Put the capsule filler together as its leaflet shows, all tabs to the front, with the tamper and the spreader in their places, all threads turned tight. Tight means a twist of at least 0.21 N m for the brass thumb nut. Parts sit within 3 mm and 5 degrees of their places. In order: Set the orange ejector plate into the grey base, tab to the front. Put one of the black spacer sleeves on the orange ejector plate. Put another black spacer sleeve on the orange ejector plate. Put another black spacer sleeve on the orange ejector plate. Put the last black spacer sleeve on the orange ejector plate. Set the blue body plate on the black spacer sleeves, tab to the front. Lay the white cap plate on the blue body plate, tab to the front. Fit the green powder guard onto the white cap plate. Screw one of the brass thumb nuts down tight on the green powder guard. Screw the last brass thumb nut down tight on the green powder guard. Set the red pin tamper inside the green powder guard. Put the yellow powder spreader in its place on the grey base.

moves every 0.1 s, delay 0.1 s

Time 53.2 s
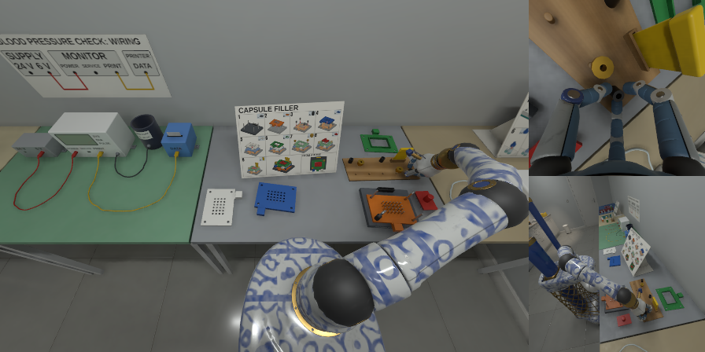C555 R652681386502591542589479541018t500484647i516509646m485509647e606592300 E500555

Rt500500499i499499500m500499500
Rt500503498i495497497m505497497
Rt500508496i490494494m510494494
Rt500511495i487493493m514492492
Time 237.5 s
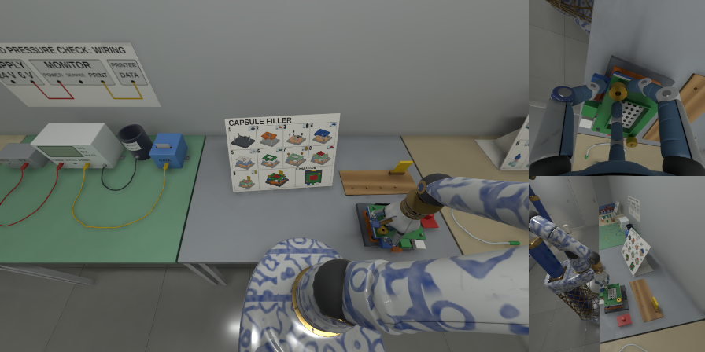C555 R590662312500600500522500598037t500473647i523513647m477513647e574541258 E500555

hold
R499500501t500503500i498498500m503498500
R498500502t500506500i496497500m504497500
Ri495497500m504497500
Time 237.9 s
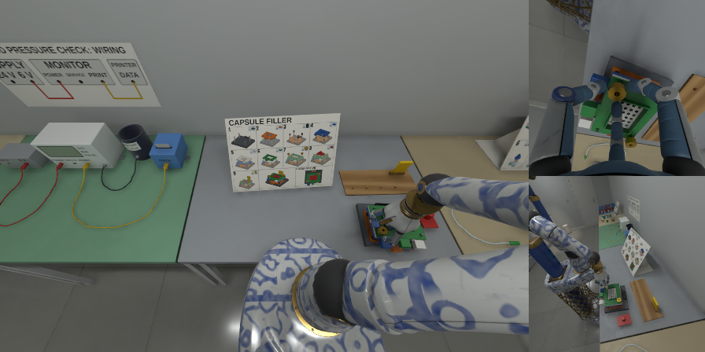C555 R590662312500600500522500598034t500475647i522512647m478513647e574541258 E500555

R500500501500504500500t500506500i495498500m505497500
R500500500500523500500t500506500i495498500m505498500
R500500500500544500500t500501500i495497500m505498500
R500499501500555500500t500502499i499499499m502498499e485492515
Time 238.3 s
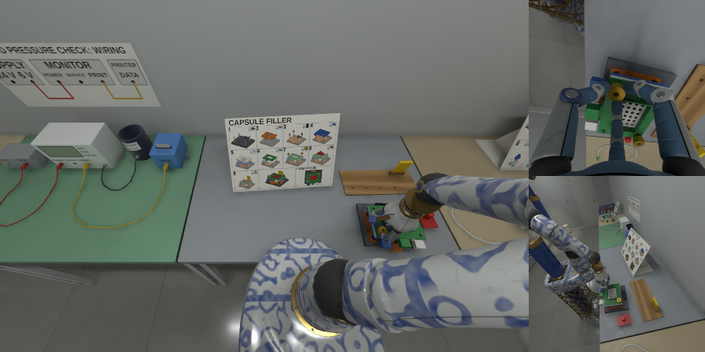C555 R590662313500600500542500591024t500480648i517510647m483511647e572540260 E500555

R500499501501558500500t500509496i491495495m509492495
R500500499501558500500t500517492i483491490m517486489
R499500500500558500500t500521489i479489487m522483485
R499499500500558501500m521482485e490496511
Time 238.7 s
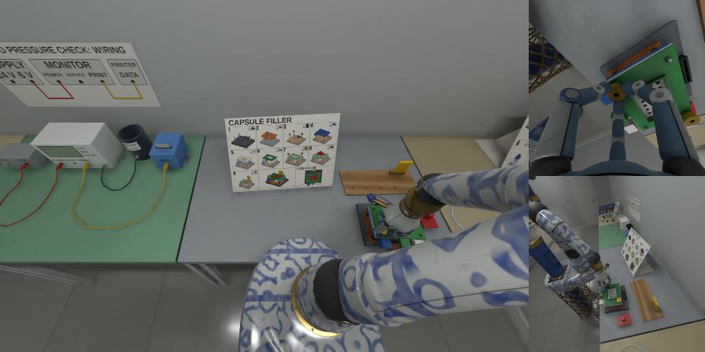C555 R590662313500600500595500531021t500482647i515509646m485513647e566536267 E500555

R499499500500558501500t500519490m520481485
R499499500500557500500m519480485
R499499500500558500500i478489487m518479486e491497508
R499499500500558500500i478490487m517477486
